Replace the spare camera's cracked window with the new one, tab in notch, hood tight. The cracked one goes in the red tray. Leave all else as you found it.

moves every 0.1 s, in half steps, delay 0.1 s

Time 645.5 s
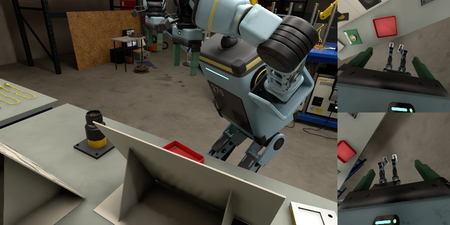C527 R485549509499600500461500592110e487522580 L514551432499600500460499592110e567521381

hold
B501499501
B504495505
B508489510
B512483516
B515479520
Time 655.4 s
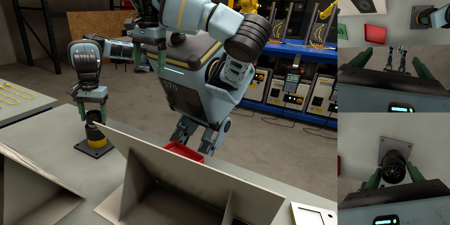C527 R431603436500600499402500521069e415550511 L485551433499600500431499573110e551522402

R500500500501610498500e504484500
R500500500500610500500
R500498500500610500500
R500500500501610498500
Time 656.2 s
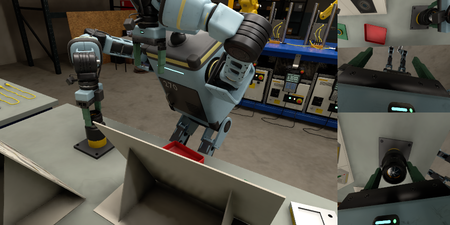C527 R431603436500600500530500595069e417544511 L484551433499600500431499573110e551521402

R500500500500610500500
R500498500500610500500
R500500500500610500500
R500500500500610500500
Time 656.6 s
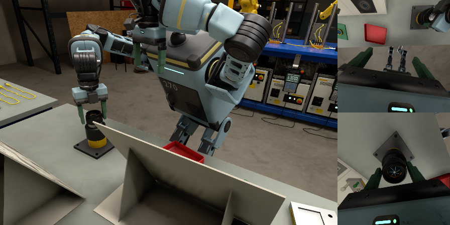C527 R431603436500600500591500542069e419540511 L485551433499600500431499573110e551521402

R500500500500610500500
R498500499500610500500e513476499
R500500500500610500500
R500498500500610500500
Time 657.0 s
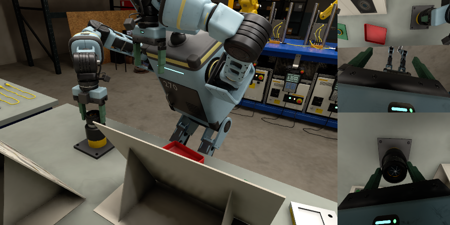C527 R431603436500600500592500461069e421536511 L485551433499600500431499573110e551521402

R500500500501610498500
R500500500500610500500
R500500500500610500500e519476497
R500498500500610500500
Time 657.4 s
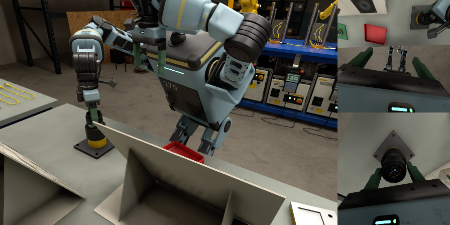C527 R431603436500600500533500406069e424532511 L484551433499600500431499573110e551521402

R500500500500604500500
R500500500500564500500
hold
hold
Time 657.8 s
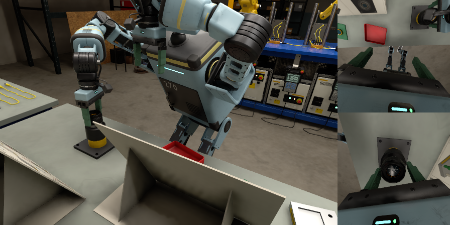C527 R431603436500600499474499403069e427528510 L485551433499600500431499573110e551521402

hold
R500500500500500500460
R500500500500500500460
R500500500500500500460
R499500497500500500490
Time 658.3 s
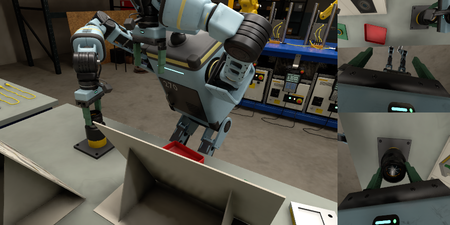C527 R431603437500600500474500403059e427528510 L485551433499600500431499573110e551521402

R499500497500474500490e488514502
R499500497500430500490
R499500497500400500500
R500500500500390500500
